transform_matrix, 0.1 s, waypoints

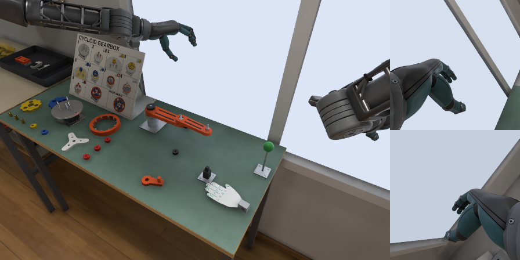R 253 -520 1166, 47 -32 -82, 68 -46 57, 55, tips 15 12 124, 24 82 125, 6 81 125, -10 41 66. L 328 98 1166, 45 -31 -84, -69 47 -55, 65, tips 15 -7 125, 21 -86 126, 4 -87 125, -12 -88 122. Base. Camera -370 -407 1555, 63 41 -66, 55 -84 0
right matrix: 0.563 0.682 0.466 0.253 0.826 -0.460 -0.324 -0.520 -0.007 0.568 -0.823 1.166; gripper: 0.055; thumb: 0.015 0.012 0.124; index: 0.024 0.082 0.125; middle: 0.006 0.081 0.125; ring: -0.010 0.041 0.066
left matrix: -0.567 -0.689 0.452 0.328 -0.824 0.473 -0.312 0.098 0.001 -0.550 -0.835 1.166; gripper: 0.065; thumb: 0.015 -0.007 0.125; index: 0.021 -0.086 0.126; middle: 0.004 -0.087 0.125; ring: -0.012 -0.088 0.122
base: 0.000 0.000 0.000

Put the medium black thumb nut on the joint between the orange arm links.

right matrix: 0.554 0.693 0.461 0.253 0.832 -0.457 -0.314 -0.520 -0.006 0.557 -0.830 1.130; gripper: 0.054
left matrix: -0.567 -0.689 0.452 0.327 -0.824 0.473 -0.313 0.098 0.002 -0.550 -0.835 1.131; gripper: 0.064; index: 0.021 -0.086 0.125; ring: -0.013 -0.088 0.122
base: 0.000 -0.001 0.000
